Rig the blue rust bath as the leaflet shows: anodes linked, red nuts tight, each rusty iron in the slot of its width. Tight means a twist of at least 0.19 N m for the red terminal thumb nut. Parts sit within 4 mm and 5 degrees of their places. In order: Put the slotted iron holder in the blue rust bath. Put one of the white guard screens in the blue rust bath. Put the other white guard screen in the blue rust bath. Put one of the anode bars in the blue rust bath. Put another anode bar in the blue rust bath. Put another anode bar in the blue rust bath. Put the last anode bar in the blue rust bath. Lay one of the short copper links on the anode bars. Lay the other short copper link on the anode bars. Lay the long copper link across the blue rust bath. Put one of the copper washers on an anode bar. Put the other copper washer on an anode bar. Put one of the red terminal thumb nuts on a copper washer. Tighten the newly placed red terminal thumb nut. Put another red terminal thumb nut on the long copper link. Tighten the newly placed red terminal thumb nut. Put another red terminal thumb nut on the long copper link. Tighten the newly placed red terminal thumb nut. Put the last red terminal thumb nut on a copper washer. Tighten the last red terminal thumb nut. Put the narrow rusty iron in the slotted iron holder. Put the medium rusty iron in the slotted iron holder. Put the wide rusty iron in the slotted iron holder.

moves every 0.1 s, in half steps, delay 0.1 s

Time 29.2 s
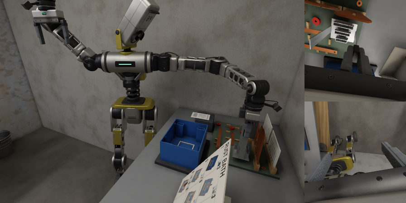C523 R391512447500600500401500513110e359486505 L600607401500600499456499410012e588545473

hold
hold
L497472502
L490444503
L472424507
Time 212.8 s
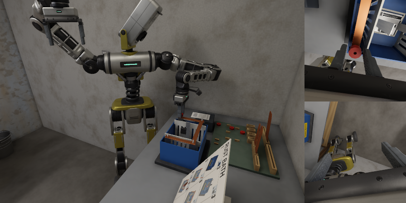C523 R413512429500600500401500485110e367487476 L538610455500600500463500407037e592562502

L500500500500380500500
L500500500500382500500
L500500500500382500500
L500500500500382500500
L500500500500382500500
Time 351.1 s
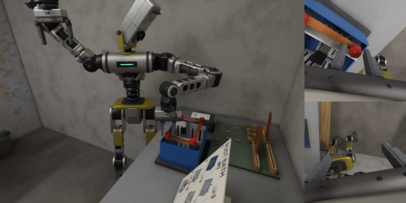C523 R397512441500600500400500504110e361487495 L515610410500600500400500498037e573555452

L500500500500382500500
L502500499500382500500
L500500500498382501500
L500500500500382500500
L500500500500382500500
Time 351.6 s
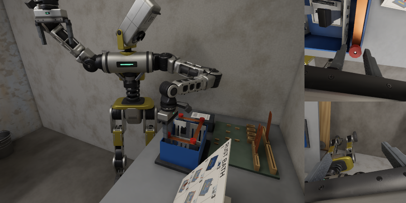C523 R397512441500600500400500504110e361487495 L515610410500600500457500410037e573556452

L500500500500380500500
L500500500500382500500
L500500500500382500500e500500500
L500500500500382500500
L500500500500382500500
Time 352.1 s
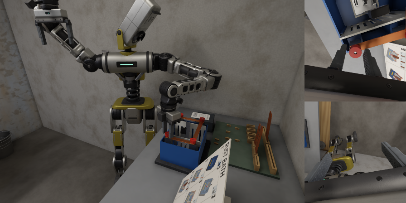C523 R397512441500600500400500504110e361487495 L515610409500600500562500422037e573558452

L500500500500382500500
L500500500500380500500
L500500500500380500500
L500500500500382500500
L500500500500382500500
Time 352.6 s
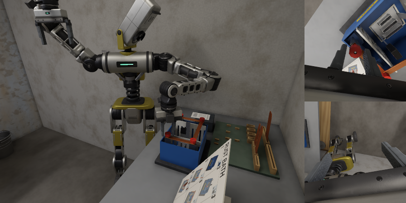C523 R397512441500600500400500504110e361487495 L515610409500600500598500522037e573560453

L500500500500382500500
L500500500500382500500e500502500
L500500500500382500500
L500500500500384500500
L500500500502396499500
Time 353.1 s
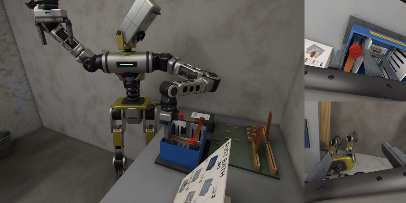C523 R397512441500600500400500504110e361487495 L515610409500600500524500597037e572562453

L500500500502414499463
L500500500500450500500
hold
L500500500500498500500
hold
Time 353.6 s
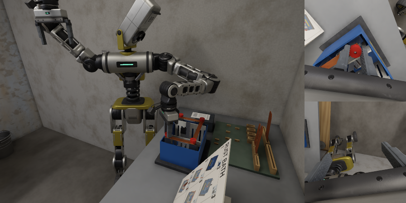C523 R397512441500600500400500504110e361487495 L515610409500600500473500596024e572564453

hold
L500502500500550500500
L500502500500600500500
L500502500500616500500
L500502500500618500500
L500502500500618500500
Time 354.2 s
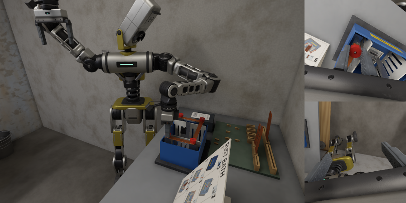C523 R397512441500600500400500504110e361487495 L515610409500600500530500595024e572562453

L500502500500618500500
L500502500500618500500e504486498
L500502500500620500500
L500502500500620500500
L500502500500618500500
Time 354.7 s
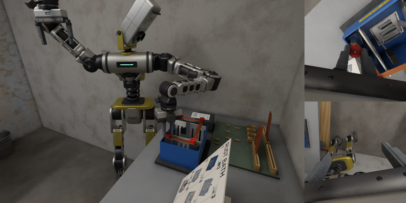C523 R397512441500600500400500504110e361487495 L515610409500600500599500515024e573560453

L500502500500618500500
L500502500500618500500
L500502500500618500500
L500502500500620500500
L500502500500620500500
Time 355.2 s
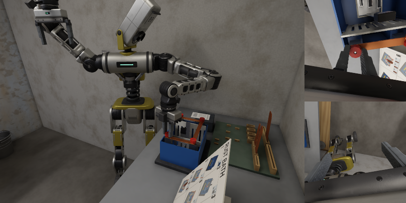C523 R397512441500600500400500504110e361487495 L515610409500600500557500418024e573558453

L500502500500618500500
L500502500500618500500e502488499
L500502500500618500500
L500502500500618500500
L500502500500618500500
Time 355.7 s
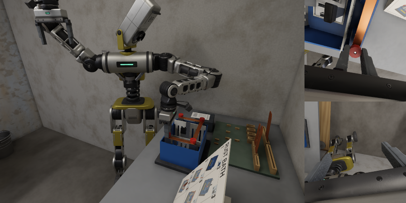C523 R397512441500600500400500504110e361487495 L515610409500600500452500412024e573556452

L500502500500620500500
L500502500500620500500
L500502500500618500500
L500502500500616500500
L500502500500606500500
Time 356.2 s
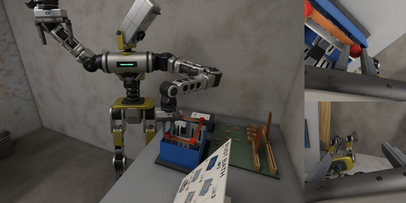C523 R397512441500600500400500504110e361487495 L515610409500600500400500504024e573555452

L500502500500588500500
L500502500500552500500
L500502500500522500513
hold
hold
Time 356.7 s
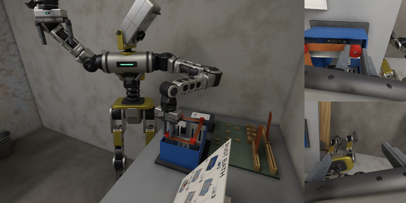C523 R397512441500600500400500504110e361487495 L515610409500600500421500561026e573555452

hold
L500500500500492500500
L500500500500450500500e499494498
L500500500500406500500
L500498500500386500500
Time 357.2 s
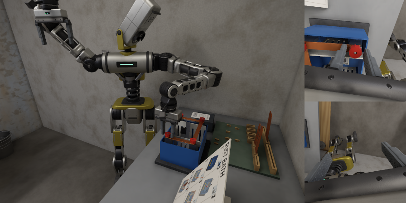C523 R397512441500600500400500504110e361487495 L515611409500600500413500549037e573554452

L500500500500384500500
L500500500500390500500
L500500500500404500463
L500500500500442500500
L500500500
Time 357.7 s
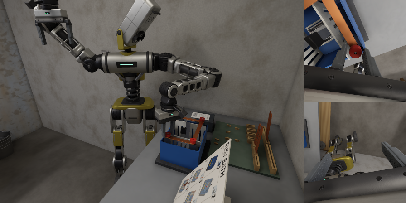C523 R397512441500600500400500504110e361487495 L515610409500600500412500452026e573556452

hold
hold
hold
L500500500498520501500
L500500500498540501500
L500500500500532500500
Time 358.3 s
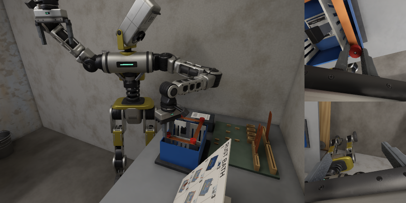C523 R397512441500600500400500504110e361487495 L515610409500600500414500449026e573556452

hold
hold
L500500500500524500500
L500500500500542500500
L500500500500532500500
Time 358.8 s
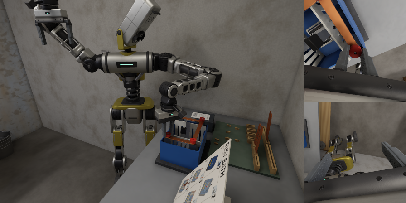C523 R397512441500600500400500504110e361487495 L515610409500600500405500468025e573556452

hold
hold
L500500500500504500513
hold
hold
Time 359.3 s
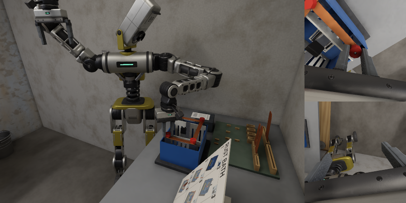C523 R397512441500600500400500504110e361487495 L515610409500600500402500481036e573556452

hold
L500496500
L500478500
L503458501500498500489
L519446504500488500500
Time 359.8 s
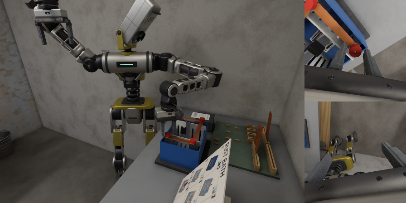C523 R397512441500600500400500504110e361487495 L515608409500600500402500482037e573555452

L542448505500474500500
L570466510500458500500
L592486514500444500500
L602496514500438500500
L603500515502436499500
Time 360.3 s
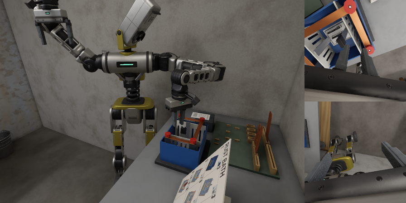C523 R397512441500600500400500504110e361487495 L529598412500600499412499453026e581550462

L603500515502436499500
L602498514500436500500
L602498514500438500500
L603498515500438500500
L603498515500438500500
